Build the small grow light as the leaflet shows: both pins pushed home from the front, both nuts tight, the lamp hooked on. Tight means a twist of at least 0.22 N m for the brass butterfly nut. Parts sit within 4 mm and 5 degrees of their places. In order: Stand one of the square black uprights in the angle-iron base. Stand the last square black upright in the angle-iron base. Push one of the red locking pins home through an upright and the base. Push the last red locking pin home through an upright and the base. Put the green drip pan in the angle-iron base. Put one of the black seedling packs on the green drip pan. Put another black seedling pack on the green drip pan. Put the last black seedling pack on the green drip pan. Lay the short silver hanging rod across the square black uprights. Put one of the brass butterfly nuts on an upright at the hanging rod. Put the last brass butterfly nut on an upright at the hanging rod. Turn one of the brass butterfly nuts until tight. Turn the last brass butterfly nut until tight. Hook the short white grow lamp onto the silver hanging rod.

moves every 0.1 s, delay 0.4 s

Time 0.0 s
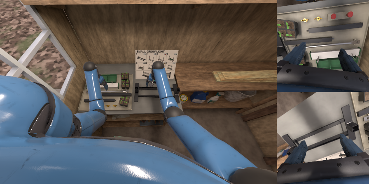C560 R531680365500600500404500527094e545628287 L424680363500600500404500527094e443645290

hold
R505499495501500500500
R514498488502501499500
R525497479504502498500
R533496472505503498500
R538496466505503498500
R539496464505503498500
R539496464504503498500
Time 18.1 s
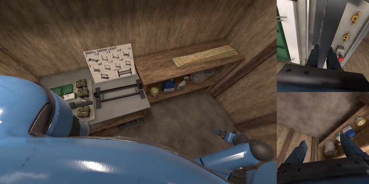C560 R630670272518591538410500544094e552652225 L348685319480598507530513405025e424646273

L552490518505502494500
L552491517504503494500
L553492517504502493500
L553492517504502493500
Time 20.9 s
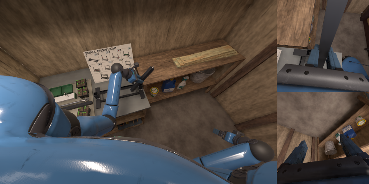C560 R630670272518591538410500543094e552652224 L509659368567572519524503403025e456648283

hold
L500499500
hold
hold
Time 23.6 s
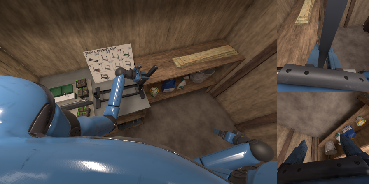C560 R630670272518591538410500543094e552652224 L519659376581551530521523405025e457648282

L488500505496500491500
L489501505496500492500
L491500504496500493500
L493500503497499495500
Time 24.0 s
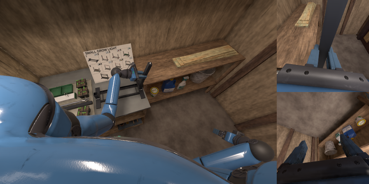C560 R630670272518591538410500543094e552652224 L514658379588541526523512404025e455647284

hold
hold
hold
L496503500499500498500
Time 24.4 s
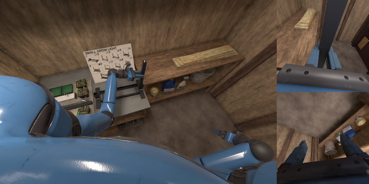C560 R630670272518591538410500543094e552652224 L509659381592532524524504403025e453646287

L493507502499500495500
L494514502498500496500
L497519501499500498500
L498520500
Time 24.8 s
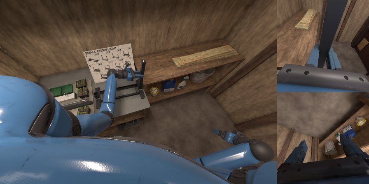C560 R630670272518591538410500543094e552652224 L508659381592530525525503403025e453646287

L499518499
L500514499
L500510499
hold
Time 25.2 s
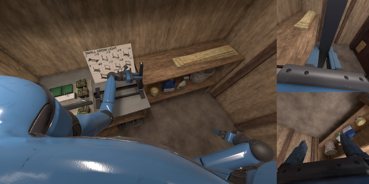C560 R630670272518591538410500543094e552652224 L507667382594526524525500403025e452646288

L499501500
hold
L500501500
L500502500500500500525
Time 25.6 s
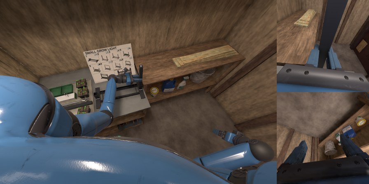C560 R630670272518591538410500543094e552652225 L506672382594526524525500403025e452646289

hold
hold
hold
hold
hold
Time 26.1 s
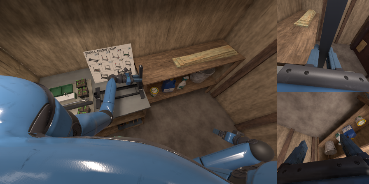C560 R630670272518591538410500543094e552652225 L506672382594525524525500403025e452646289

hold
hold
L487496497
L473492493500501501480
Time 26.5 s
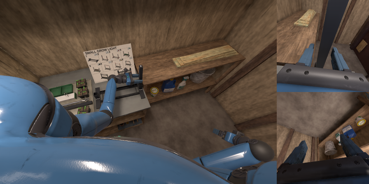C560 R630670272518591538410500543094e552652224 L506673382594525524525500403050e452646289

L466491491501502502500
L465491492503504503500
L469494494507507507500
L473497496510510510500
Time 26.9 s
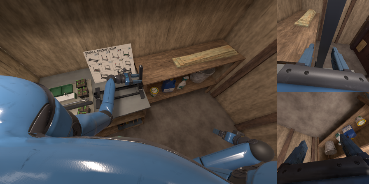C560 R630670272518591538410500543094e552652224 L502672381594526524525500403050e451646288

L475500498511511511500
L475502499511511510500
L475503499512511510500
L476504500512511510500
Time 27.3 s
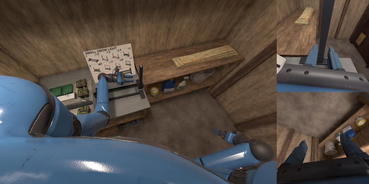C560 R630670272518591538410500543094e552652225 L488669378593532519517509402030e447646288

L476505500512511510500
L476506500512512510500
L476507501512512510500
L476508501512511510500
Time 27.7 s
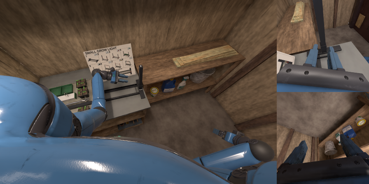C560 R630670272518591538410500543094e552652224 L477670377590543511498528404030e443644293

L475508500512511509500
L475508499512512509500
L475508499512512509500
L474508499511512509500
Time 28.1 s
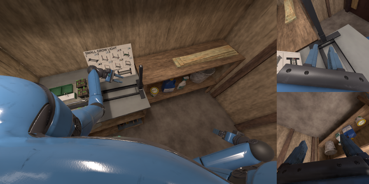C560 R630670272518591538410500543094e552652225 L466673378583555504476543413030e440641298

L474508499511512509500
L474508498511512509500
L473508497511512509500
L473507496511513509500
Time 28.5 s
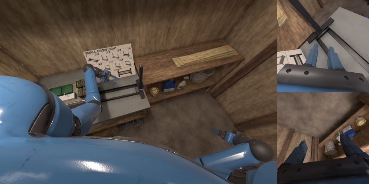C560 R630670272518591538410500543094e552652225 L455677377576565501455553428030e437639301

L472506495511513509500
L471506495511513509500
L472506494510513509500
L471505493510514509500
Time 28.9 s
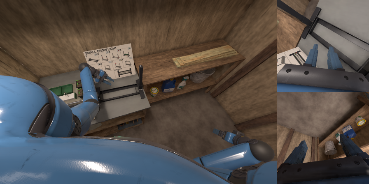C560 R630670272518591538410500543094e552652225 L443680376566575500436557449030e434637302

L470505492509514508500
L470504491509514508500
L470503490509514509500
L469503488508514509500
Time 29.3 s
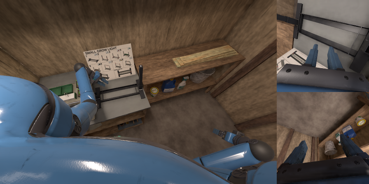C560 R630670272518591538410500543094e552652225 L430683374556583500420554473030e431637301

L469503487508515509500
L468502487508515509500
L468501486507515509500
L468501485506516508500
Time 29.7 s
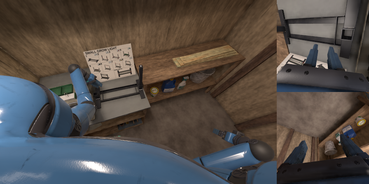C560 R630670272518591538410500543094e552652225 L416685370545590501411545498030e429637299

L468501484506516508500
L468501483506516509500
L469501482505516508500
L470500482504517508500
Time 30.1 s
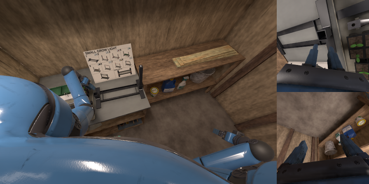C560 R630670272518591538410500543094e552652225 L402685363533594503408531524030e426639296

L471501481504517508500
L471502480503517508500
L473502480502517507500
L475503480502518506500
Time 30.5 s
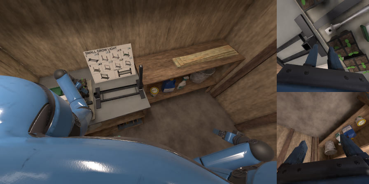C560 R630670272518591538410500543094e552652225 L388686356522597504414517549030e424640291

L477505480502518506500
L480507480501518506500
L485510481501518505500
L489512483500518503500
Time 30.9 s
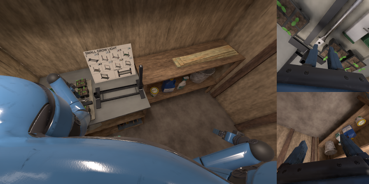C560 R630670272518591538410500543094e552652225 L376687347512599504429506571030e422641287

L494514487499517502500
L499515490499514502500
L500509494500508501500
L500502498
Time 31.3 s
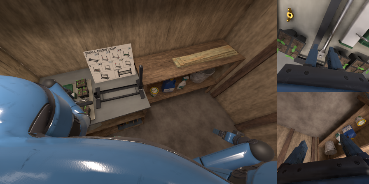C560 R630670272518591538410500543094e552652225 L368691338506600504452500587030e422643283

hold
L500500500
L500501500500501500500
L501504499500503500500
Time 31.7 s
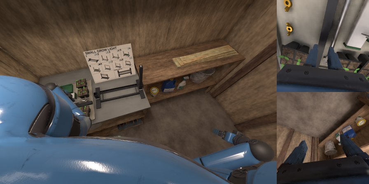C560 R630670272518591538410500543094e552652225 L367695335505600502467500594030e423644281

L502506498500504500500
L502504498
L501501499500501500500
hold
hold
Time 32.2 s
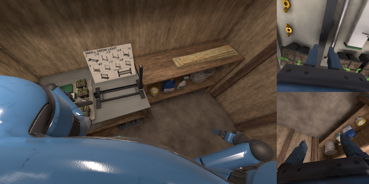C560 R630670272518591538410500543094e552652225 L367697334505600502470500595030e424644280

L500510500
L501521500499500500500
L501524500
L501523500
L501519500
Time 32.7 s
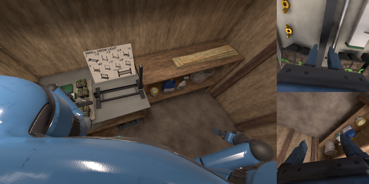C560 R630670272518591538410500543094e552652225 L367697334505600502472500596030e424644280

L501514500
L501507500
hold
hold
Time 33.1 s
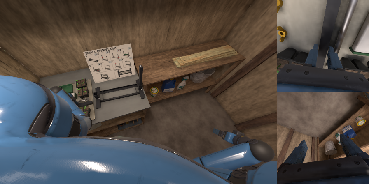C560 R630670272518591538410500543094e552652225 L368707334505600501472501596030e424644280

L500499500500500500470
hold
hold
hold
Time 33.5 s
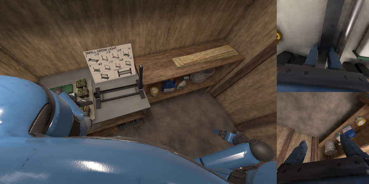C560 R630670272518591538410500543094e552652225 L368711334505600501472501596030e424644280

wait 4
L500487500
L500473500
L499469500
L500473500
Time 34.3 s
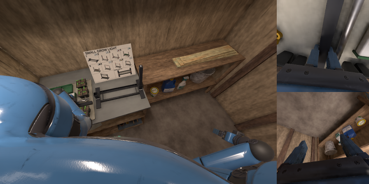C560 R630670272518591538410500543094e552652225 L368711334505600501472501596025e424644280

L500484500
L500494500
hold
hold
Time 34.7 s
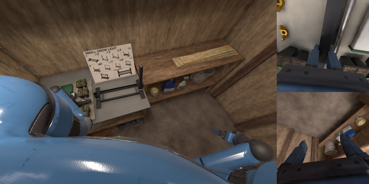C560 R630670272518591538410500543094e552652224 L368703334505600501472500596025e425644280

hold
L503490502499501505500
L506481505497502509500
L510476505495502513500
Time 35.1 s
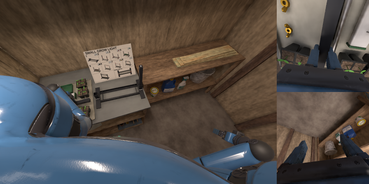C560 R630670272518591538410500543094e552652224 L368699334505600501472501596025e424644280

L513473503495502516500
L516475499495502517500
L516477497495501517500
L517480495495500517500
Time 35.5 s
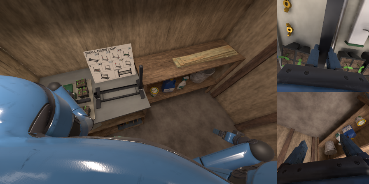C560 R630670272518591538410500543094e552652225 L370695335498600499473501596025e427645280

L518482495496500517500
L519483496496500517500
L519483498496500518500
L519483502496500518500
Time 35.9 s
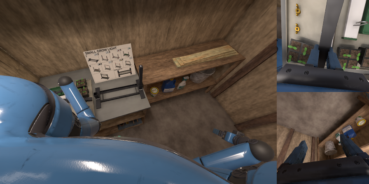C560 R630670272518591538410500544094e552652224 L376684335473596491475502597025e436648277

L520483505497500517500
L521482508497500517500
L523480511496500517500
L525480512495500517500
